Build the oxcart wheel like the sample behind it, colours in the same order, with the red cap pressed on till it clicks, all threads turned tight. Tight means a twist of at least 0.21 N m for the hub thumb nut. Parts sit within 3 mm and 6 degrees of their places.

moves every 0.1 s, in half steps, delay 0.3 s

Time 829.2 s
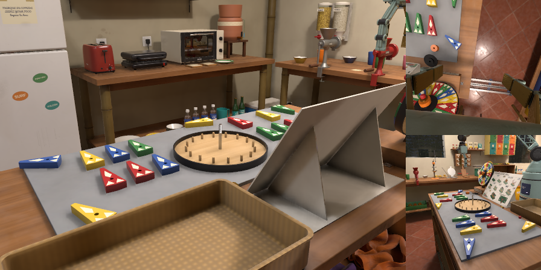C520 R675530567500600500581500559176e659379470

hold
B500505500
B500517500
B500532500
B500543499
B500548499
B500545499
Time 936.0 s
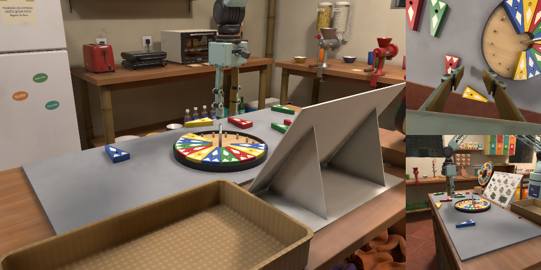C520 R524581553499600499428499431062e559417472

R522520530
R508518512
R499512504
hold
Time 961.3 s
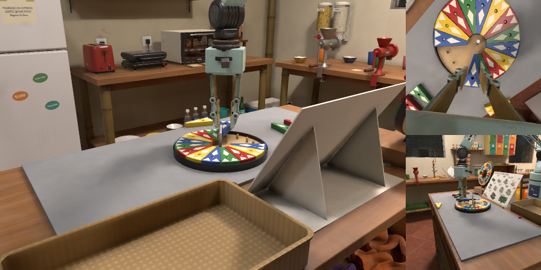C520 R519583522500600500402500522040e553404460

R500504500
R500510500500498500500
R500512500
R500516500
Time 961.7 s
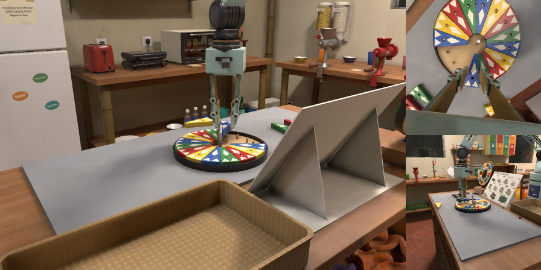C520 R519583522500600500403500522040e553404460

R500516500
R500516500
R500512500
R500508500
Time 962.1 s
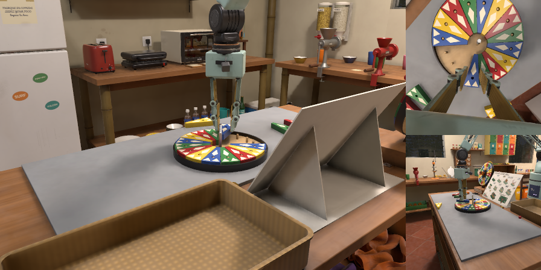C520 R519586522500600500402500521040e552406461

R500506500
hold
hold
hold
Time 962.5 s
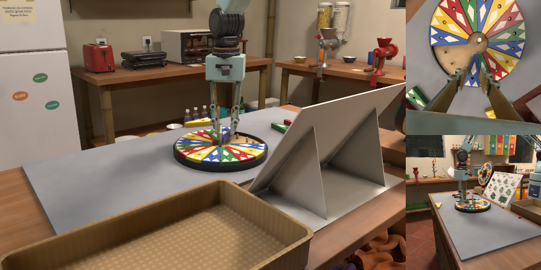C520 R519589522500600500402500521040e552408462

R500500500500500500522
hold
hold
hold
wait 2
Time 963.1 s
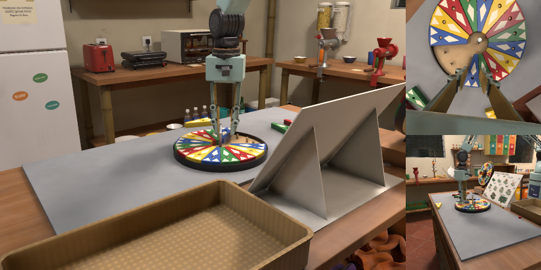C520 R519589522500600500402500521044e552408462

R500498500
R500492500
R500482500
R498468506500504500500
R492460514500508500500
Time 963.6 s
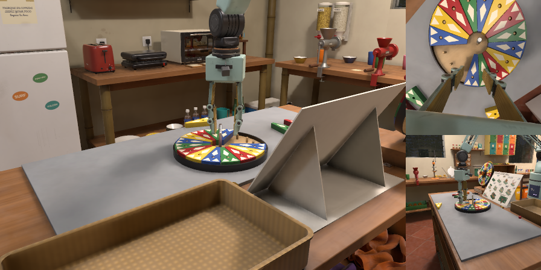C520 R519589522500600500402500521062e552408462

R481470536500520500500
R469488561500534500500
R457500586498546499500
R448500602500554500500
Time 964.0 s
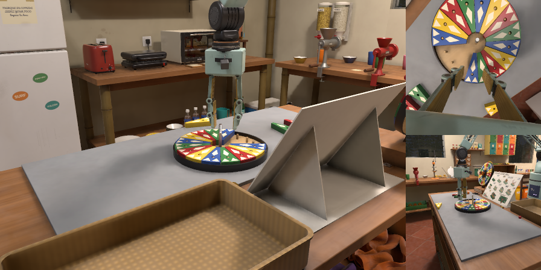C520 R518583523500600500403500524062e553404460

R444502607502558501500
R444504607504560501500
R448504602504556501500
R452506593506550502500
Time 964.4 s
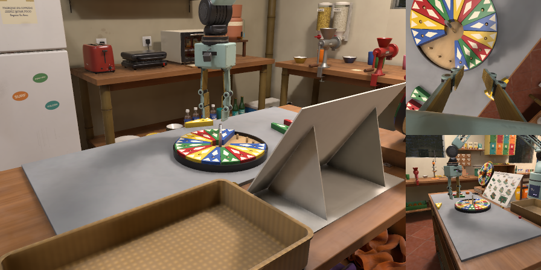C520 R510581540501600499416501554062e550415466

R464514569506538502500
R478522545506524502500
R489522523
R495518507505504504500
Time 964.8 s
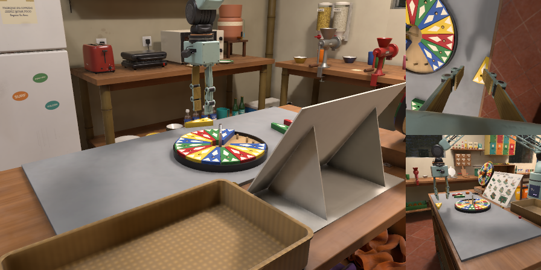C520 R499581562501600498445503584062e546435475

hold
R500502500504500501500
hold
R500500500
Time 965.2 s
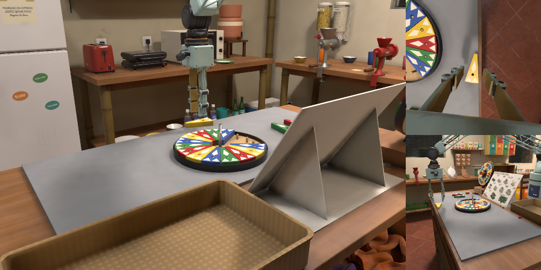C520 R495585568501600499456502590062e544444478

hold
R499502502
R499508502
R500518500
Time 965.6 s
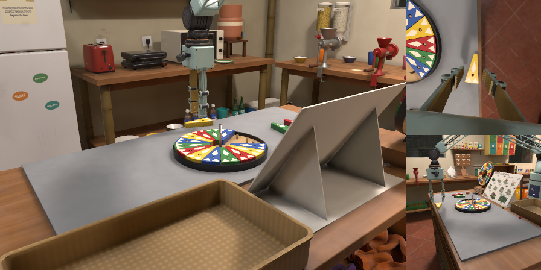C520 R495585568500600500456500590062e545442477

R500524500
R500528500
R500528500
R501520498
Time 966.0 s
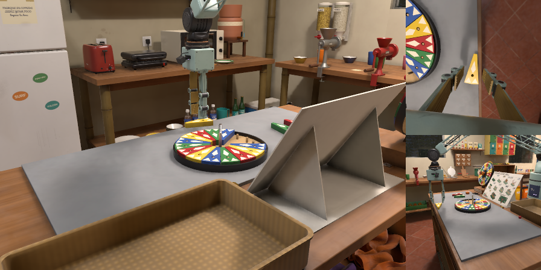C520 R495588568500600500456500590062e544444478

R500510500
R500502500
hold
hold
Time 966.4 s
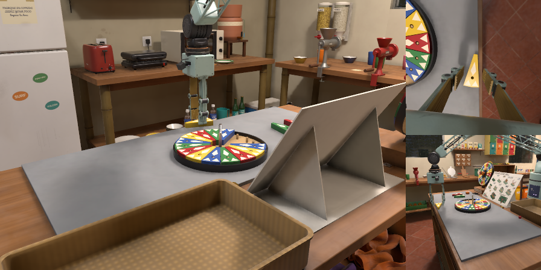C520 R495593568500600500456500590062e544447479

R500498500500500500466
R500500500
hold
hold
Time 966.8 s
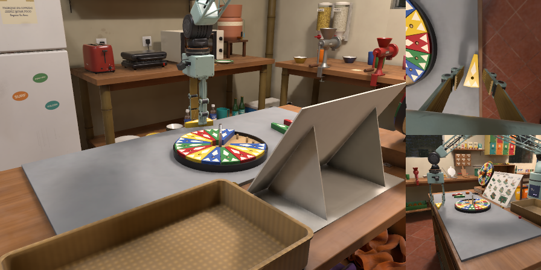C520 R495593568500600500456500590062e544447479

hold
hold
hold
hold
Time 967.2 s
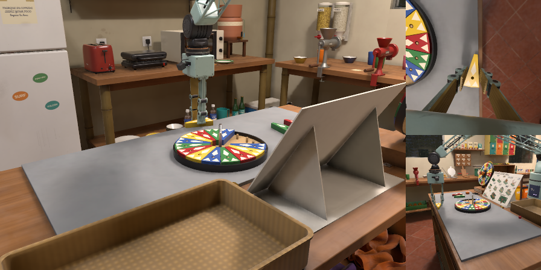C520 R495593568500600500456500590040e544447479

R500492500
R501480498
R505456493500498500500
R512438481500494500500
R529438455498488499500
R543452431498480499500
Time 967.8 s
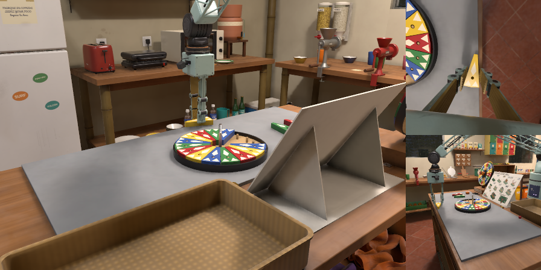C520 R495591568500600500456500590040e544446479

R558474409498474499500
R566488395497472497500
R570498390495470496500
R570500390493468495500
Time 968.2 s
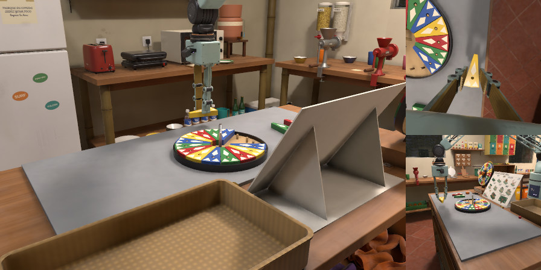C520 R501580559499600502447498585040e548427472

R568502394493470497500
R563502402493474497500
R549502427493480495500
R533504451495486496500
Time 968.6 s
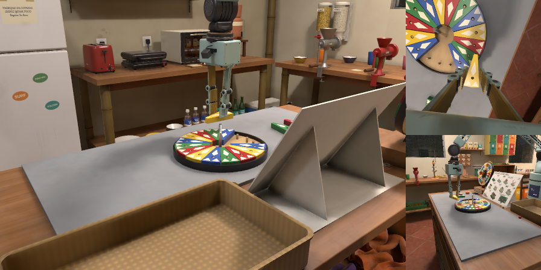C520 R516578536499600503429497571040e554406462

R516516476495492496500
R506524491
R499524502
R499518502
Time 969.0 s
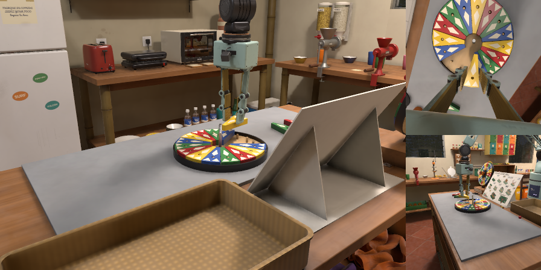C520 R526578519499600502419498559040e558397457

hold
hold
hold
R500500500
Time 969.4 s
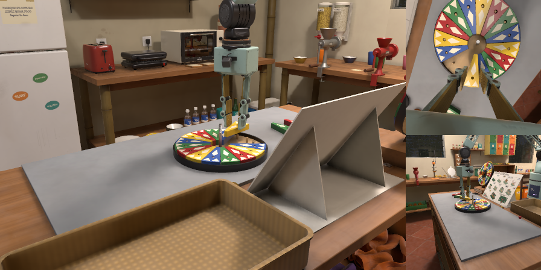C520 R527583518501600500418501558040e557401459

hold
R500502500
R500504500
R500510500
R500512500
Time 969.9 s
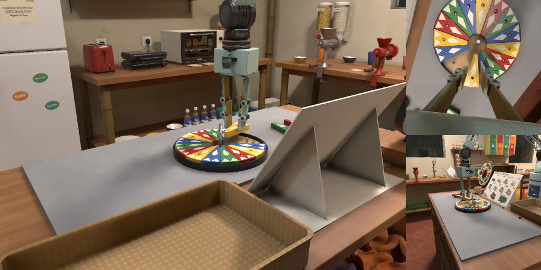C520 R527583518500600500418500558040e557401459

R500514500
R500516500
R499516502
R499514502
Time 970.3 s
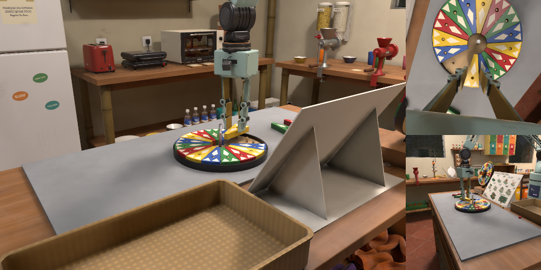C520 R527585518500600500418500558040e557402460

R500510500
R501506498
hold
R500500500
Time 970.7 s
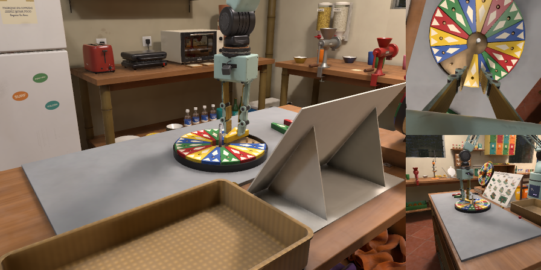C520 R527588518500600500418500558040e556404462

hold
hold
R500500500500500500522
hold
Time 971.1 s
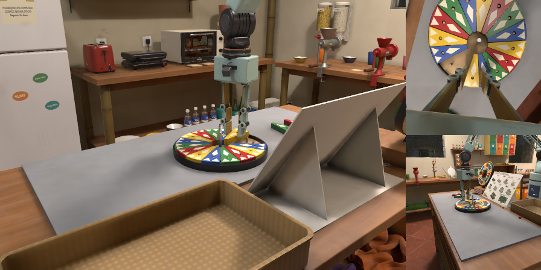C520 R527589518500600500418500558040e556405462

hold
hold
R500498500
R500490500
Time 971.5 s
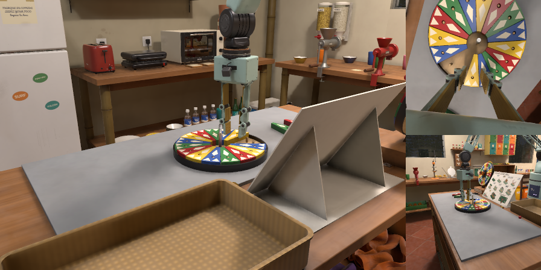C520 R527589518500600500418500558053e556405462

R502480501
R507466503500506500500
R517460511500514500500
R537470526499530502500
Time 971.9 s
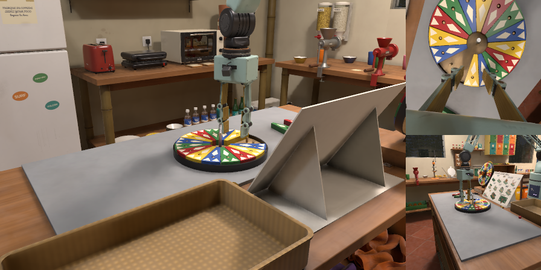C520 R527588518500600500418500558062e556404462

R560490539499548502500
R580502553498564499500
R590502560498574499500
R595500564500578500500
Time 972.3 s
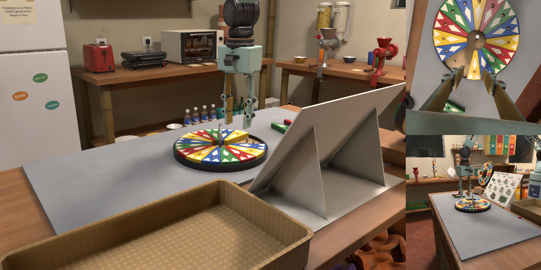C520 R531581521500600501426499567062e561399460

R598500563501578498500
R596500562501576498500
R595500564501578498500
R597500565503578497500
